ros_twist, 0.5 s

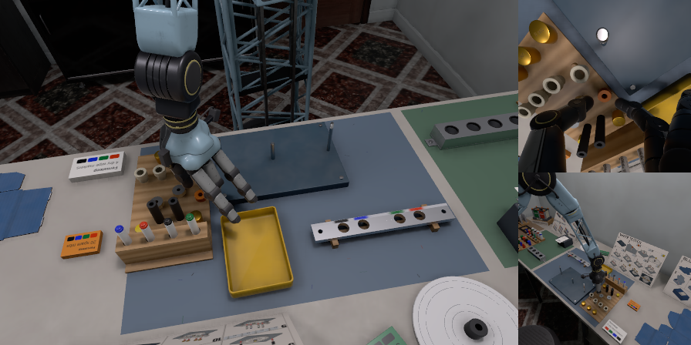R 532 -398 43, 4 -5 -100, 80 60 0, 36, tips 0 -31 176, 30 125 157, 0 28 178, -30 125 157. Base. Camera 1010 -391 620, -62 18 -77, 34 94 -6

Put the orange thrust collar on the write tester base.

twist: {linear: {x: 0.000, y: 0.003, z: -0.013}, angular: {x: 0.00, y: 0.00, z: 0.00}}
gripper: {position: 0.037}
thumb: {thumb_x: 0.000, thumb_y: 0.000, thumb_z: 0.000}
index: {index_x: 0.000, index_y: 0.000, index_z: 0.000}
middle: {middle_x: 0.000, middle_y: 0.000, middle_z: 0.000}
ring: {ring_x: 0.000, ring_y: 0.000, ring_z: 0.000}
cmd_vel: {linear: {x: 0.000, y: 0.000}, angular: {z: 0.000}}
